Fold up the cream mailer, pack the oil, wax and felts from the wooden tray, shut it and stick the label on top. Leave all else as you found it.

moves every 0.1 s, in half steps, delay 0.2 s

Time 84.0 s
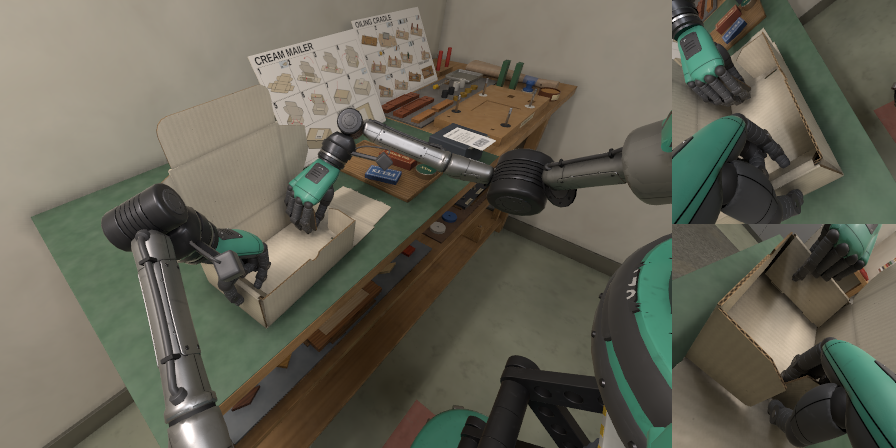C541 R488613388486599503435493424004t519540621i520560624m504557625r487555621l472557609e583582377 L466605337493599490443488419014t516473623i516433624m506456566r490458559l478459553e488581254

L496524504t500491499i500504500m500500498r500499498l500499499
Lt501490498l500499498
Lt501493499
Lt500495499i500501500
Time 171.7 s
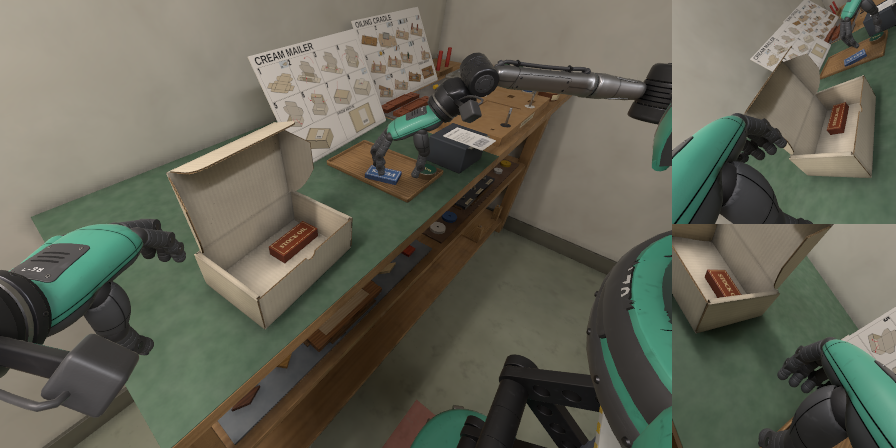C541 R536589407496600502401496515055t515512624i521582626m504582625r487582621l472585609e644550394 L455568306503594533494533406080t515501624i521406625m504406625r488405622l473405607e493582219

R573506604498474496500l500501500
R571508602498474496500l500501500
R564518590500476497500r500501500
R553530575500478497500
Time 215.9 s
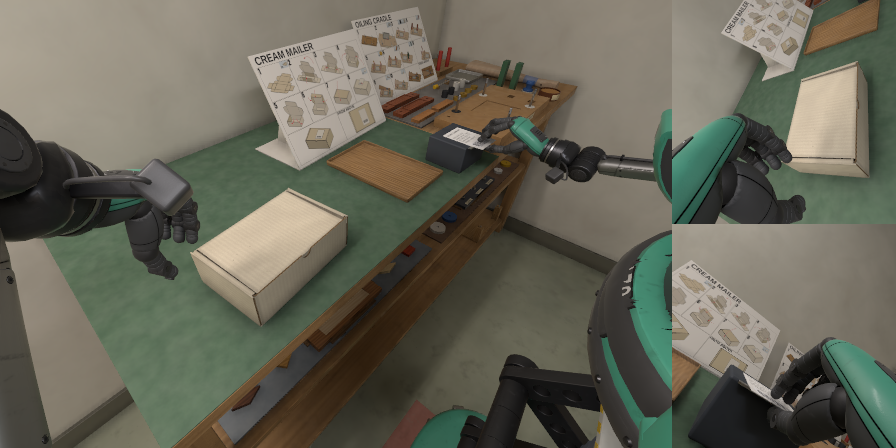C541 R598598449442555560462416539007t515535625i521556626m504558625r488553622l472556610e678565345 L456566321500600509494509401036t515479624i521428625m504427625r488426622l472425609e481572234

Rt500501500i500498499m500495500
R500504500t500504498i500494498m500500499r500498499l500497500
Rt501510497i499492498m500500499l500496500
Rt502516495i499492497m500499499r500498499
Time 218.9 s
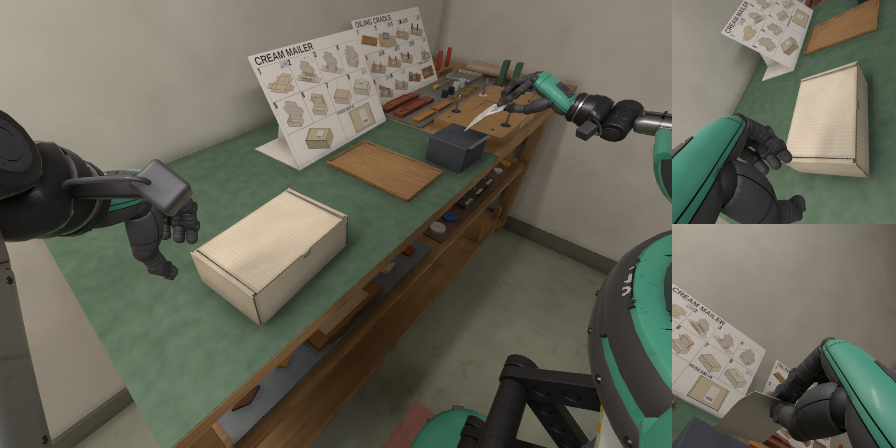C541 R600571446442554561462416539000t514539624i521548625m504553625r488549621l472549610e683552340 L456566320500600509494509401036t515479624i521428625m504427625r488426622l472425609e481572234

hold
hold
R470494500497510500500
R439488501496518499500
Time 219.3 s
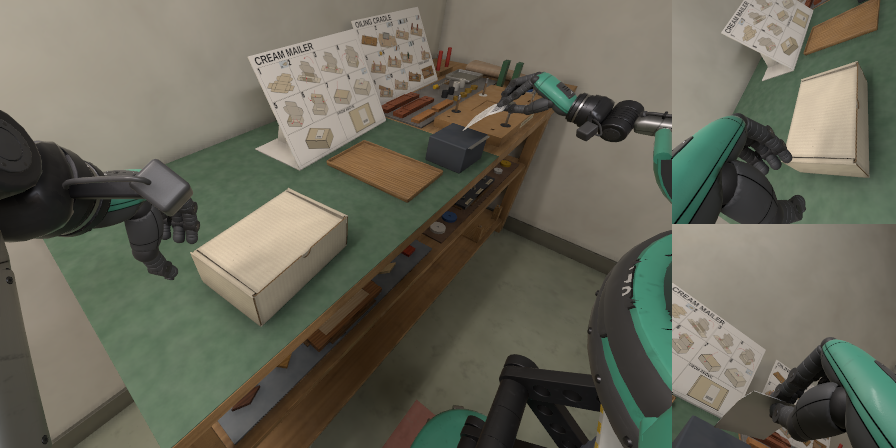C541 R601572446442554561462416539000t515539624i521548625m505553624r488549621l472549610e683552340 L456566321500600509494509401036t515479624i521428625m504427625r488426622l472425609e481572234

R419484498494520497500e435650499
R415484497493522496500e424628519
R411482499491526497500e421600541
R407478500493528499500e424568563
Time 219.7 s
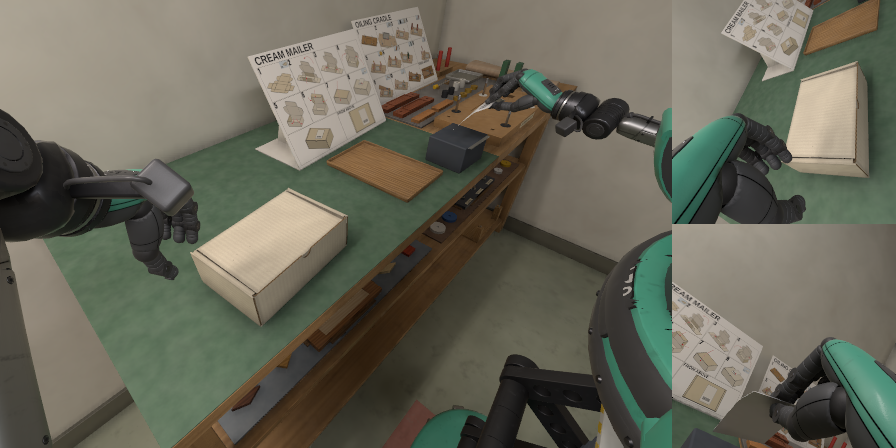C541 R591570446448557564466418545000t515539624i521548625m505553624r488549621l472549610e676571339 L456566320500600509494509401036t515479624i521428625m504427625r488426622l472425609e481572234

R401480495493524499500e438532584
R412484492494518497500e486460605
R435492488e534384616
R451498487t504515495i500496499m500496498e533374599
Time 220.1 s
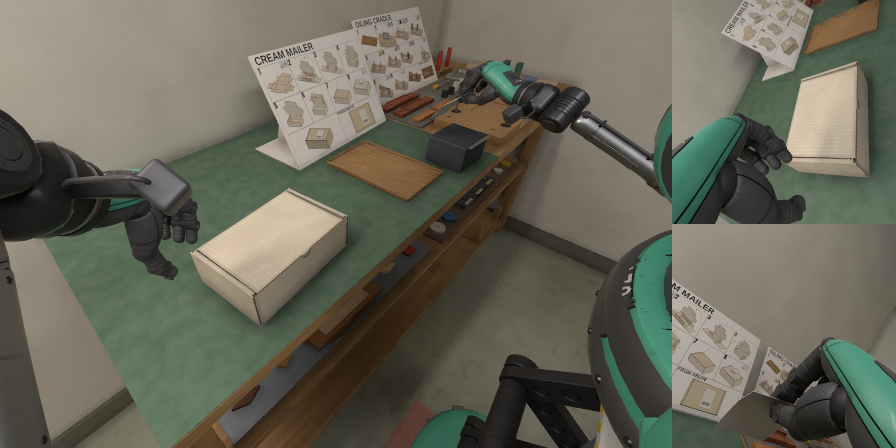C541 R572566446460561569474421555000t515539624i521548625m505553624r488549621l472549610e661586351 L456566320500600509494509401036t515479624i521428625m504427625r488426622l472425609e481571234

R457500487499500501500e507400578
R459498489496502502500e491414568
R454500487e480412569
R430500478497496500500t503513495i499493497e453388585
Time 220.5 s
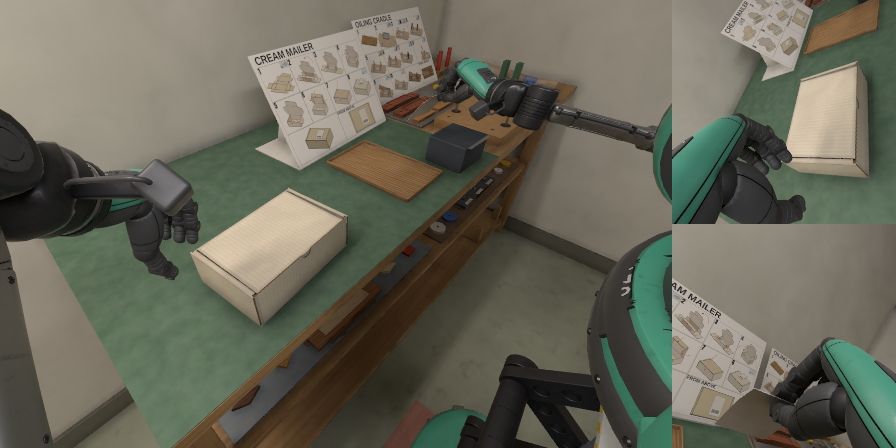C541 R561564444464562570476421557000t515540624i522550625m505553624r488549621l472549610e665565370 L456566321500600509493509401036t515479624i521428625m504427625r488426622l472425609e481572234

R403498466497492500500e421364596
R385500453496486502500e398372585
R384498449497484503500i499495498e393412564 Le499500504
R389504443497480503500e400454546 Le500502506
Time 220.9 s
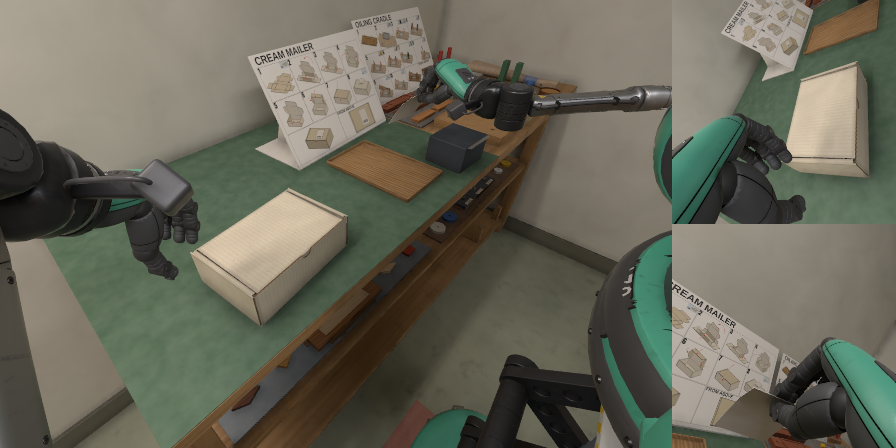C541 R547563440462563568475422558000t515540624i522549625m505553624r488549621l472549610e656543387 L456566321500600509494509401036t515479624i521428625m504427625r488426622l472425609e481572234

R393504438496480504500e406482536 Le502498504
R403504437499482504500e415492527
R413506432499484504500e416492520 L502504504500502500500t500498500i500502500m500502500r500502500l500501500
R417508425499486504500e410488514 L497522535497514503500t500497500m500501500
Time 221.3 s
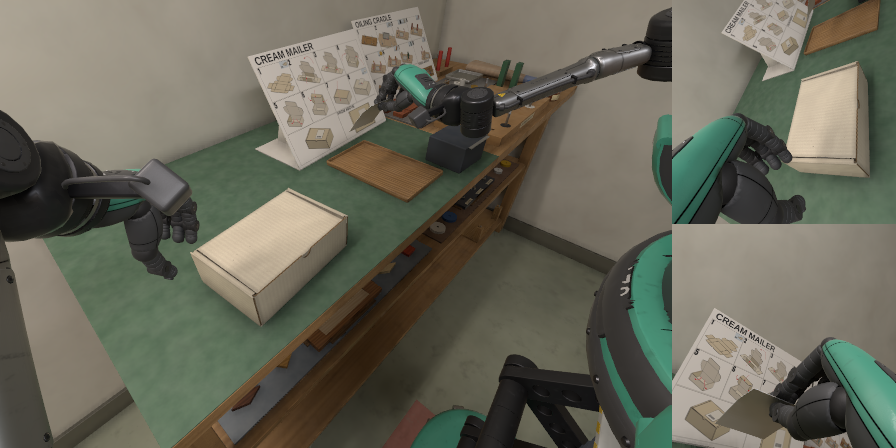C541 R523563429453563561470423556000t515540624i521549625m505552624r488549621l472549610e636530398 L455566321500600509494509401036t515479624i521428625m504427625r488426622l472425609e481572235

R424508420497488503500e410488509 L492540572496528507500t500499500m500502500l500502500
R432510414499490501500e410492503 L492552596495538511500t500499500i500502500r500502500l500502500
R439512410500490503500e408496496 L492554602495540514500t500495499i500504499m500502499r500504500l500504500
R444510401499492504500e403498489 L493552601495538514500t500497500i501503500m500504500
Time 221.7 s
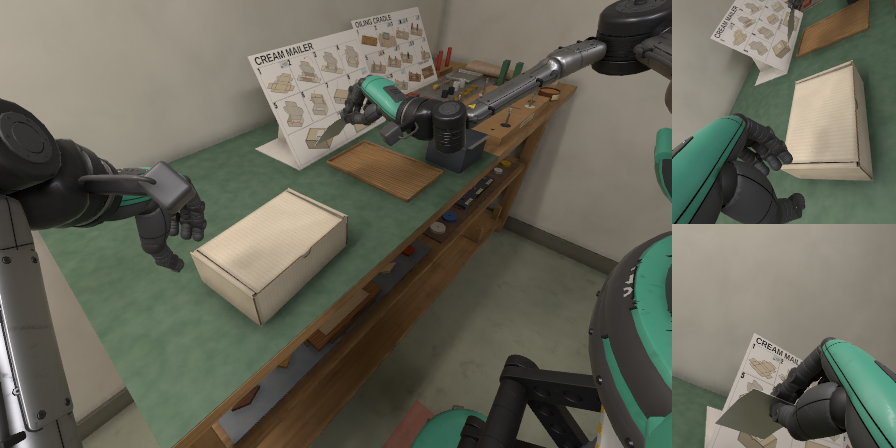C541 R506564414445562556467422554000t515540624i521549625m505552624r488549621l472549610e617529402 L455570327499600507484507402033t515477624i520429625m504428625r488428622l472426609e481572241

R448512394499494504500e402504485 L495550594496536513500t500498500m500501500
R451512391500494503500e399510476 L496534562497526509500t500501500
R451514391500496503500e401512471 L497516527t500499500i500501500m500501500
R451512391500496503500e400512461 Lt500495499i499503499m500502500
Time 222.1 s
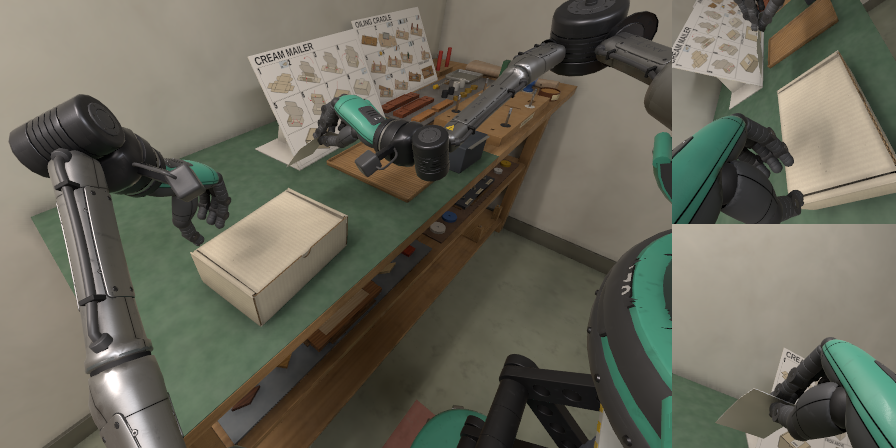C541 R493566394441561552466422552000t515540624i521549625m505552624r488549621l472549610e598529400 L453580347492600505458501409026t515474624i521433625m504432625r488432622l472430609e481567259

R455514393499496504500e407518456 Lt500501500i499500500m500500501
R463528422499496501500e429524461 Lt500501500i500499500m500501500
R470540459499498501500t504514495e455526472 Lt500502501
R484532485 Lm500501500
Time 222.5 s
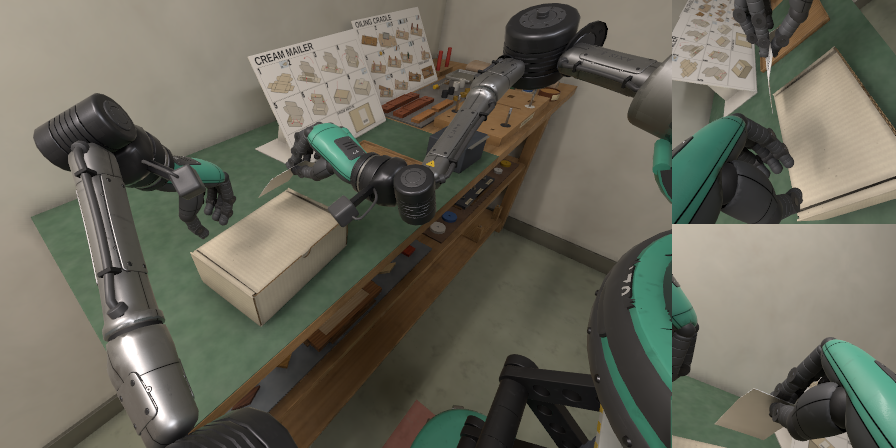C541 R483568372438560550466421551000t515540624i521549625m505552624r488549621l472549610e577532393 L453582351491599505453500412023t515472624i521434625m504432625r488432622l472430609e481566263

hold
hold
hold
hold
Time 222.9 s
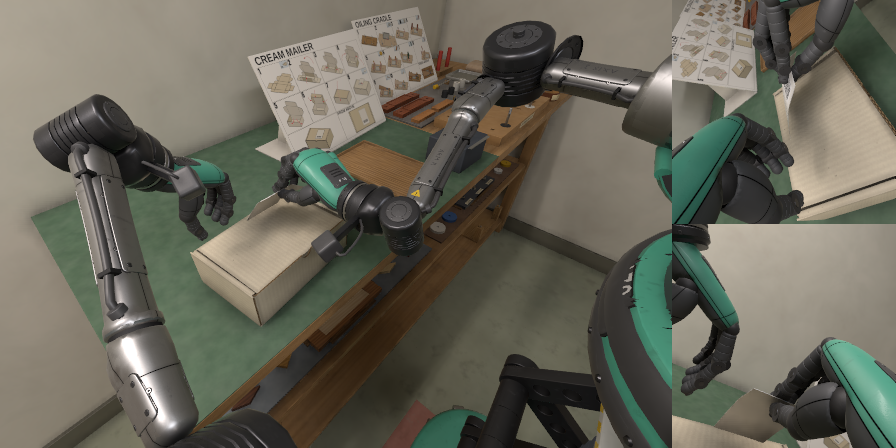C541 R479574366437560550466421552000t515540624i521549625m505552624r488549621l472549610e571536389 L453582351491599505453500412025t515474624i521433625m504433626r488432622l472430609e482565263

hold
R494510503501496499500
R490520502503492497500 L504502504
R494524500 L521508522
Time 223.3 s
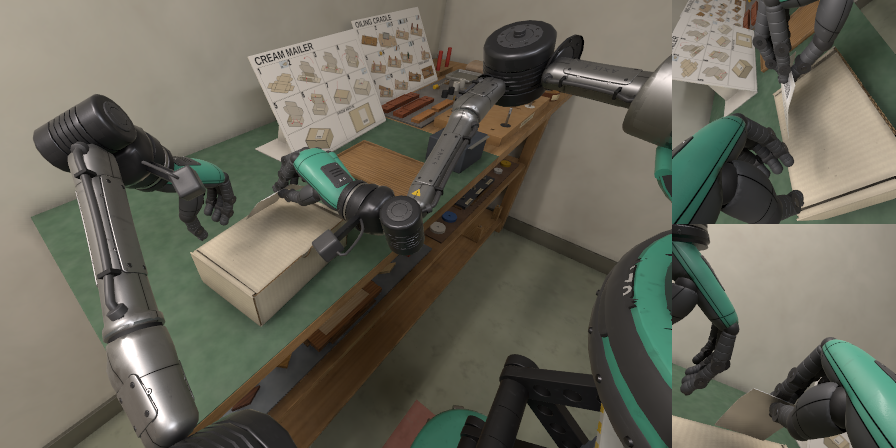C541 R479574366437560550466421551000t515540624i521549625m505552624r488549621l472549610e571536389 L453582351491599505453500412025t515474624i521433625m504433626r488432622l472430609e482565263

R501522496 L540512543
R510522493 L551516556
R517526488 L553516558
R518530487e494508497 L551516556
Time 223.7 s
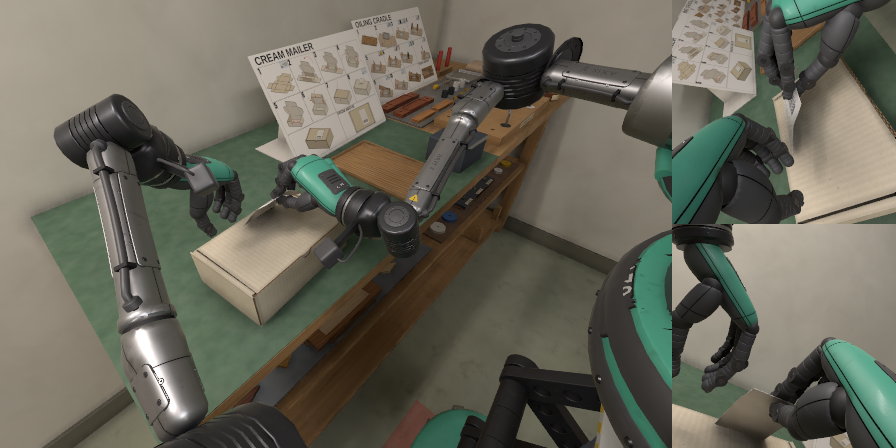C541 R478577366436560548463421549000t515540624i521549625m505552624r488549621l472549610e571537389 L457583355491599505453500412025t515474624i521433625m504433626r488432622l472430609e483566265

R517530485 L548514554
R514530488 L541518544
R512532490 L532518530
R511536491 L522526515
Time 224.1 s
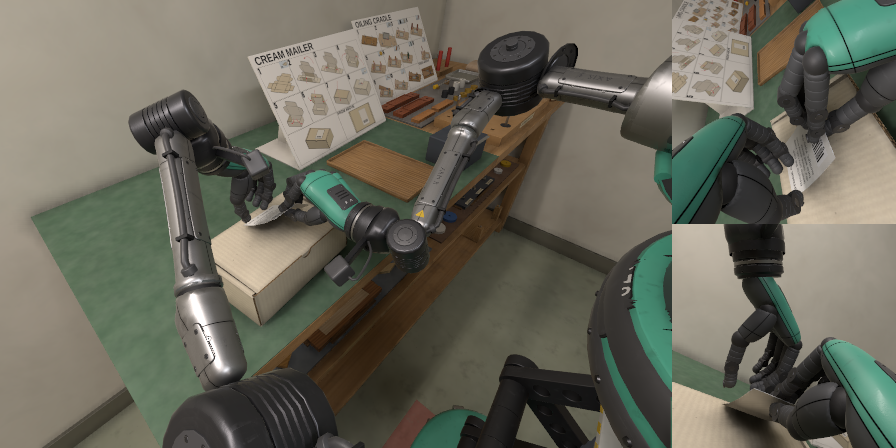C541 R481583364436560548463421549000t515540624i521549625m505552624r488549621l472549610e570540388 L467586366491599504453500412025t515474624i521433625m504433626r488432622l472430609e486567272

R510534493t505515495i499496499 L516530504
R507522496 L510532498
L507532496
Rt504513495i499492497m500496498 L503526497
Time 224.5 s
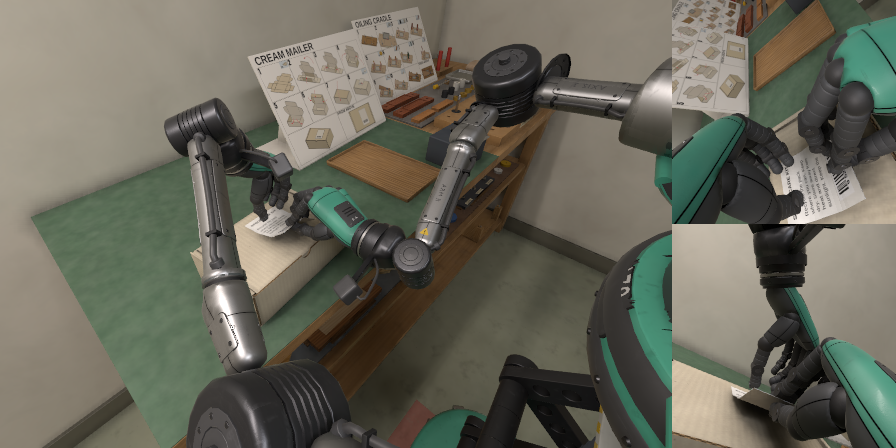C541 R483589362436560548463421549000t515540624i521550625m505552624r488549621l472549610e569544387 L472590371491599505453500412025t515474624i521433625m504433626r488432622l472430609e488569274

L501524499
L500528500
L500534500
L499534499
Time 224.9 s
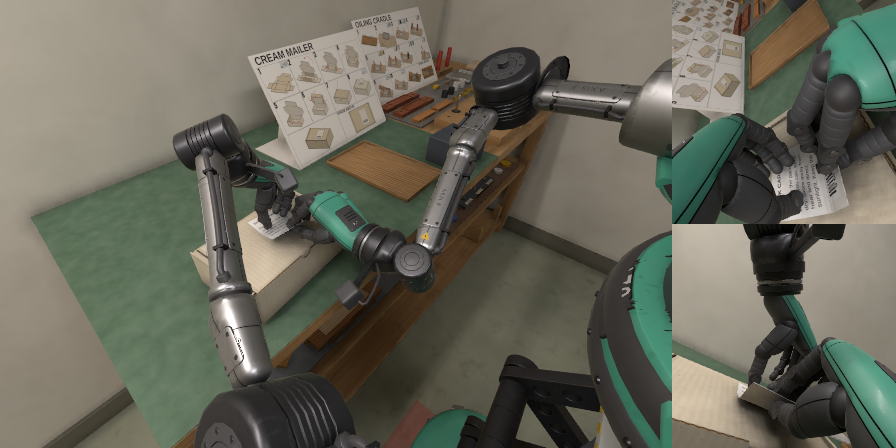C541 R483590362436560548463421549000t517541624i521552626m504553624r488549621l472549610e569545387 L473594370491599505453500412025t515473624i521433625m504433626r488432622l472430609e489572273

hold
Rt502512495 L497532497t504502501i500498501
Li500497501
Lt505503501
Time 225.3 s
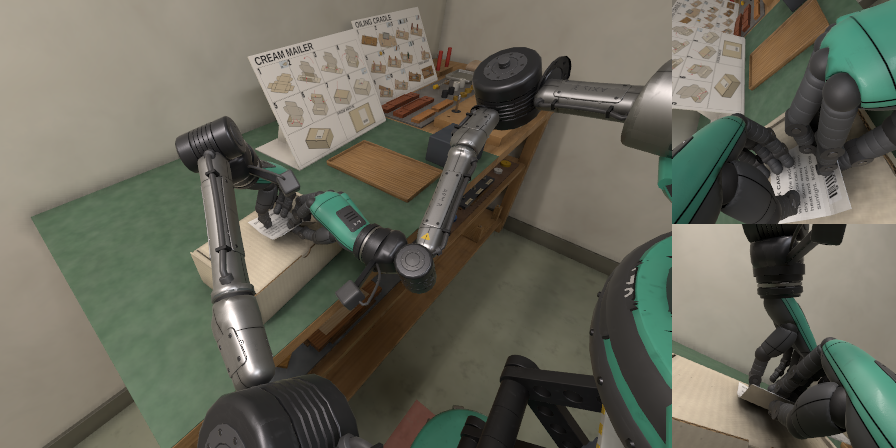C541 R484590362436560548463421549000t517541624i521551626m504553624r488549621l472549610e569545387 L474594371490599506453501412023t512472624i521435624m504433626r488432622l472430609e489572273

R499502501 Lt506503501
Rt501510497i500495498m500496498 Li500496502
Rt500503499i500498499m500499499 Lt507504502
Rt500499500i500501500m500501500r500501500l500501500 Lt507504502i501495502
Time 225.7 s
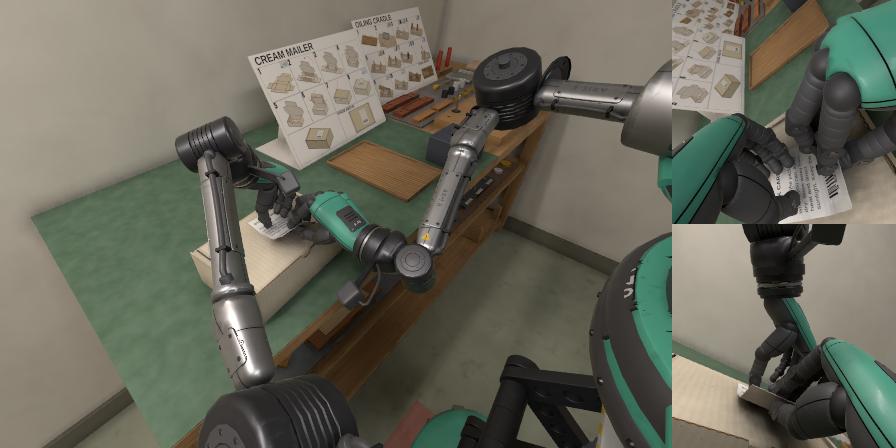C541 R484590362436560548463421549000t517541624i521551626m504553624r488549621l472549610e569545387 L474594371490599506453501412023t512472624i521435624m504433626r488432622l472430609e489572273

Rt500499500m500501500r500502500l500502500 Lt508503502i501494502
Rt501498500i500502500m500502500r500503500l500503500 Lt508504501
Rt501498500i500503500m500503500r500503500l500503500 Lt508504501i500493502
Rt501495499i500507500m500506500r500507500l499506500 Lt509505501
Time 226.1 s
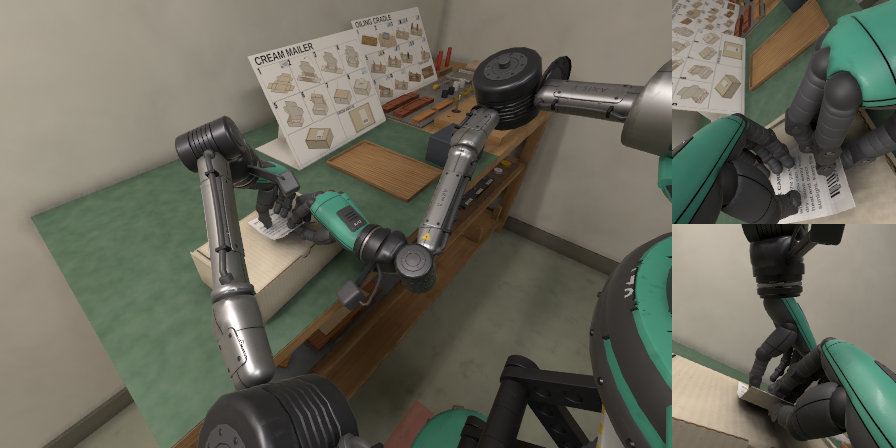C541 R484590361436560548463421549000t516539624i521552626m504554624r488549621l472550609e569545387 L473594371490599506453501412023t513472624i521435625m504433626r488432622l472430609e489572273

Rt500494500i500508500m500504501r500508500l499511500 Li500492501
Rt500494500m500503501r499507501l500508500 Li500491501
Rt500496500r499504501l500506500 Lt510505501
Rt500496500i500502500m500503501r499504500l501505500
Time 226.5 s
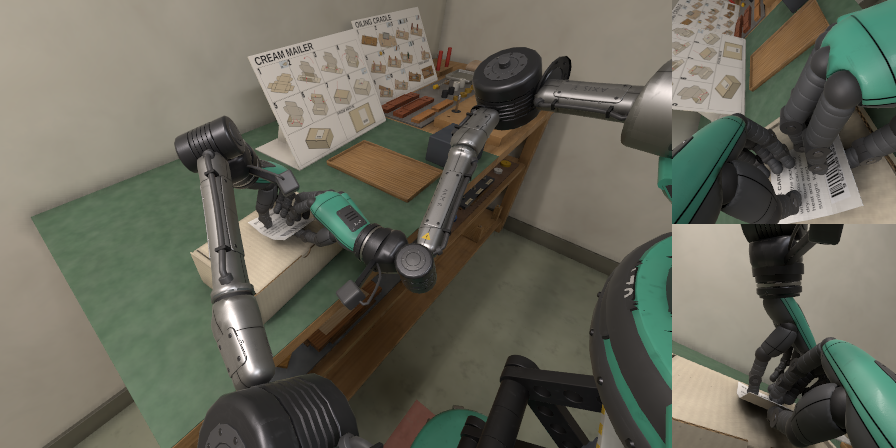C541 R484590362436560548463421549010t516533624i521558626m504559624r488557621l472557609e569545387 L474594371491599506453501412023t513473624i521435625m504433626r488432622l472430609e489572273

R497500503t500497500r500503500 Lt510506501i500491502
R497498503t500496500i500503500m500504500r500504500l500504500
R496498504i500503500r500503500 Lt511507501i500490502
R497498503t501497500i500503500m500503500r500503500l500503500
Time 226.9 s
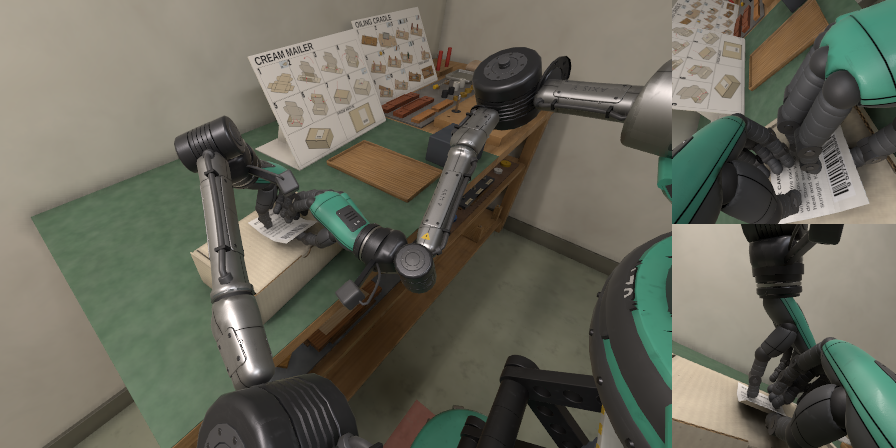C541 R484590362436560548463421549019t515528624i521562626m504562626r487562621l473565609e569545387 L473594371490599506453501412023t514472624i521434625m504433626r488432622l472430609e489572273

R506498497t501497500i500503500m500503500r500503500e500490500
R515498490t501497499i500504500m500504500r500504500l500503500e500490500
R524496484l500503500e501494501 Lt506504501
R525496482t501499499i500503500m500503500r500503500l500504500e503498503 Li499492501
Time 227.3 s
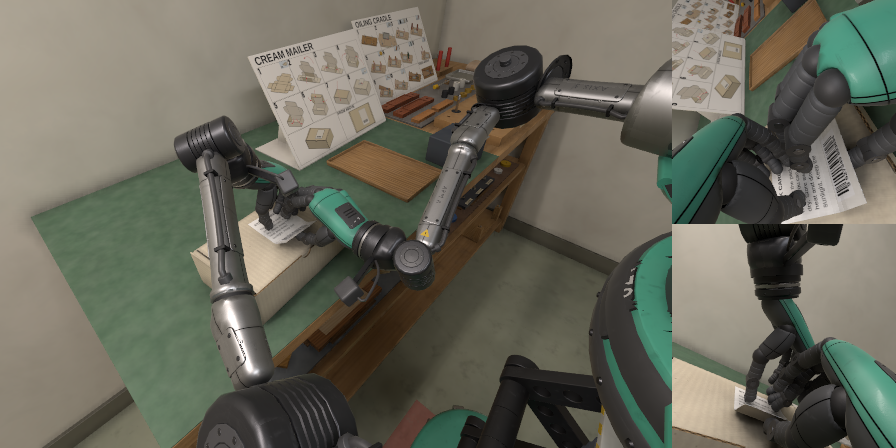C541 R484589362436560548463421549029t515522625i521566626m504566625r487566621l473568609e569544388 L473594371491599506453501412027t518475624i521433625m504433626r488432622l472430609e489572273

R526496481i500502500m500502500r500503500e503498503 Lt496502500i499497500
R525498485t500499500i500504500m500504500r500504500l500504500e501498501 Lt493495499i500503499m500501499
R521504489t499501501e501500501 Lt493490498i500507499m500502499
R517502491 Lm500502499
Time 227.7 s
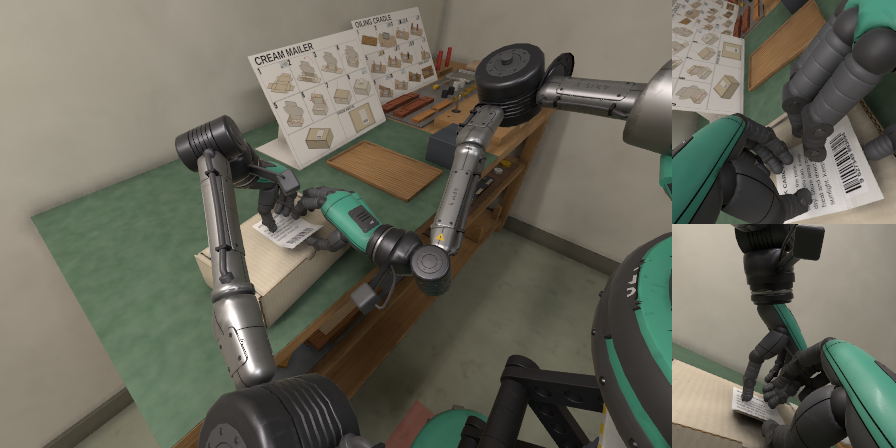C541 R489588358436559548463421549034t516520624i521570626m504570625r487570621l473572609e570544388 L474594370491599506453501412029t523476624i521430625m504433626r488432622l472430609e490572273

R508502494
R501504499
Lt499500500
Lt499502500i500501500m500499500
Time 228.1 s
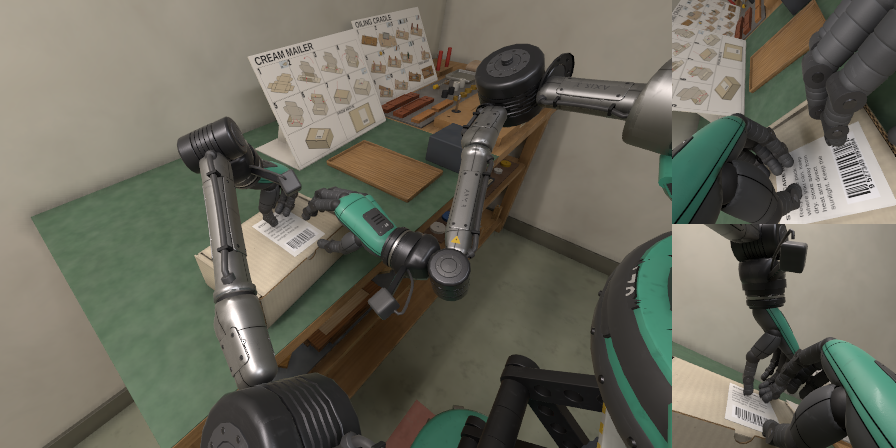C541 R493587356436560548463421549037t515521625i521573626m504573625r487573621l473575609e570544388 L475595371492599507453502412017t517467623i521434624m504435624r488432622l472430609e490572273

Lt499507502i500498501m500498501
Lt499508502
R493506502 Lt499508502
R490506502 Lt499509502i500498502m500499500
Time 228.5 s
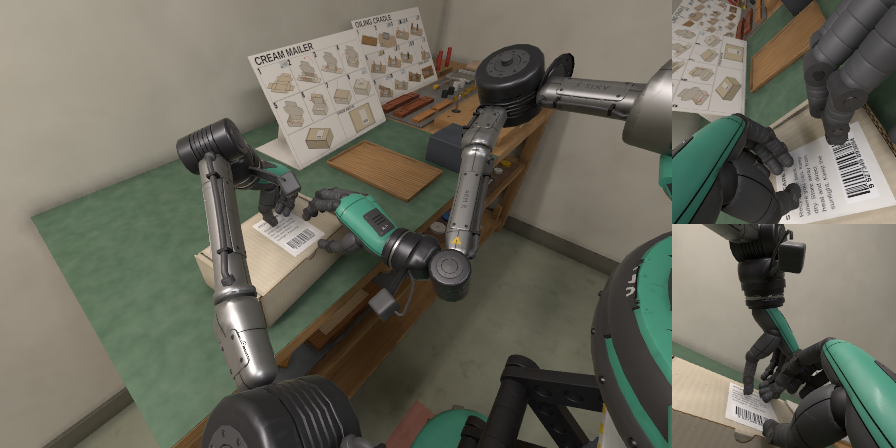C541 R493587356436560548463421549037t515521625i521573626m504573625r487573621l473575609e570544388 L474595371492599507453503412018t516467623i521434624m504434625r488432622l472430609e490572273

Lt499510502
Lt499511502
Lt499509502
Lt499508502i501498501
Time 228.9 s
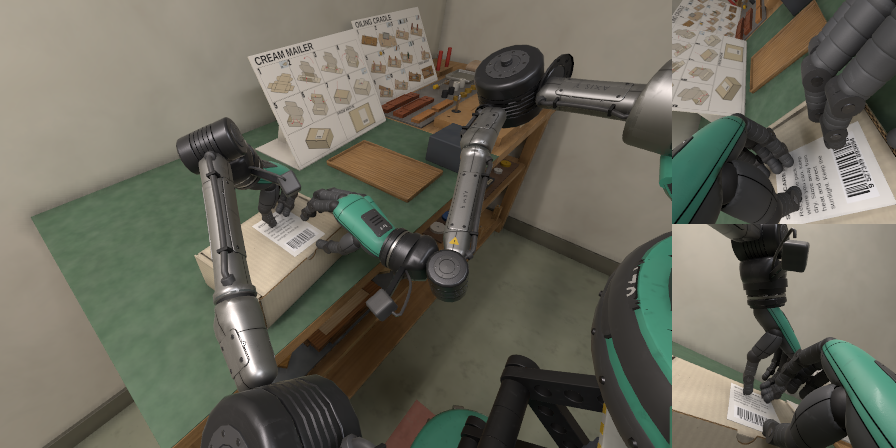C541 R492587356436560548463421549037t515521625i521573626m504573625r487573621l473575609e570544388 L474594371492599507453502412022t515471624i521434625m504433625r488432622l472430609e490572273

R494506503498498496500t500497500i500502500m500502500r500502500l500502500
R487508505491494478500t500493500i500507500m500507500r500507500l500507500 Lt499508501i501497501
R480512506485488461500t500498500i500502500m500502500r500502500l500502500e525466520 Lt499509501
R479516508483486454500t500495500i500505500m500505500r500505500l500505500e526460522
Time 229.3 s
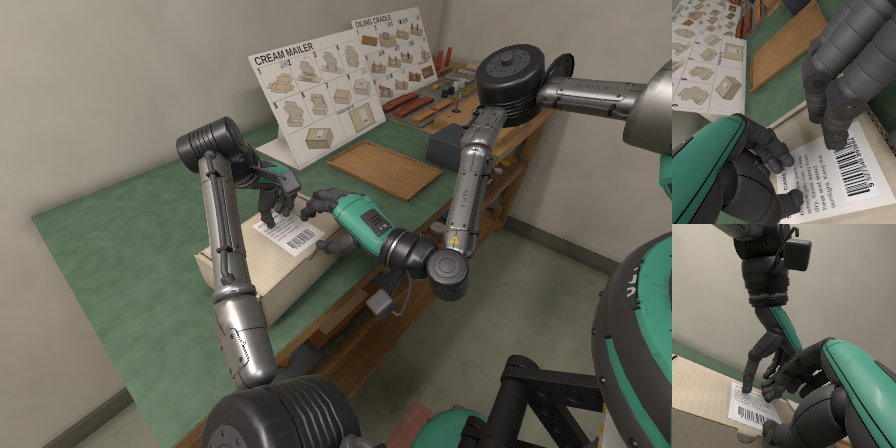C541 R492588356437562547461422549039t515520625i521574626m504574625r487575621l473577610e570544388 L474594371491599507453502412024t515472625i521433626m504433625r488432622l472430609e490572273

R480520506484486455500t500498500i500502500m500501500r500502500l500502500e522464518 Li500497501
R483524503488488466500t500492500i500507500m500507500r500507500l500505500
R486528503491492478500t500490500i500509500m500509500r500509500l500508499
R490536505
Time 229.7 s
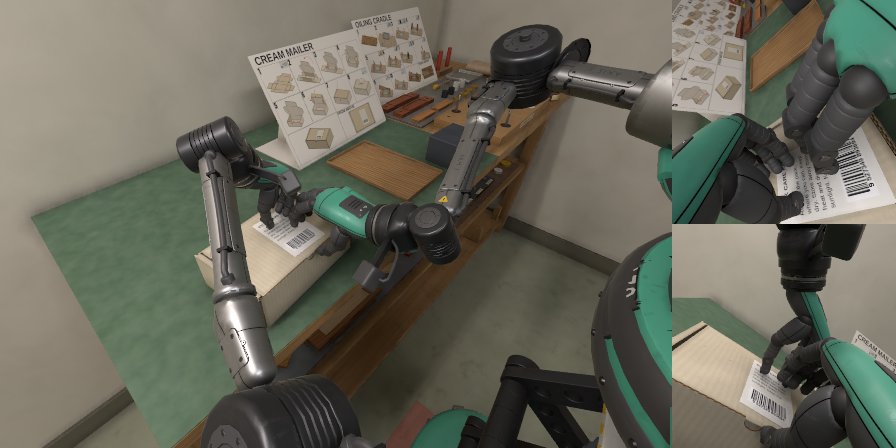C541 R489591356455583534436444552050t515515625i521579626m504579625r487580622l473582610e574538391 L474594371491599507453502412027t515475625i521433626m504433625r488432622l472430609e490572273

R492540506
R494536503 Lt499505501
R494528503l500501500 Li500497500
R496524502 Lt500503500
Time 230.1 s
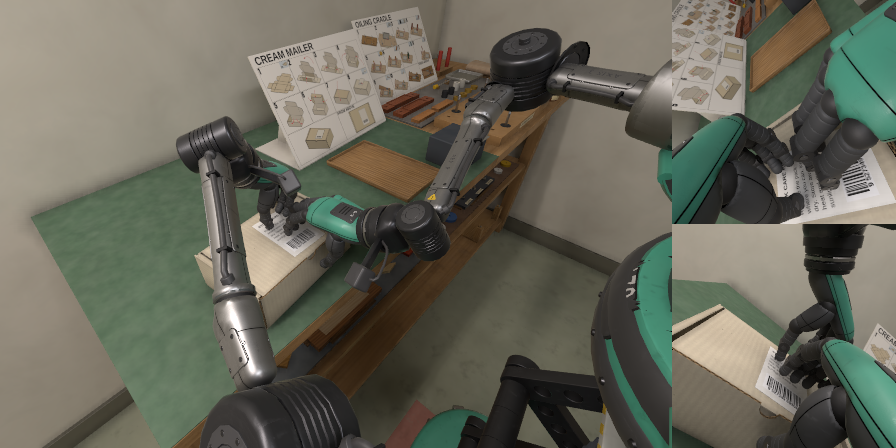C541 R488598357460587530431450552067t514506625i521588626m504588625r487588622l473590609e575539392 L474594371491599507453502412028t515476625i521433626m504433625r488432622l472430609e490572273

R499524501 L491534497
R504522498 L487534502t501501500
R511520494e500498500 L482534505i500499501
R514516491m500495501 L478534509t501499501
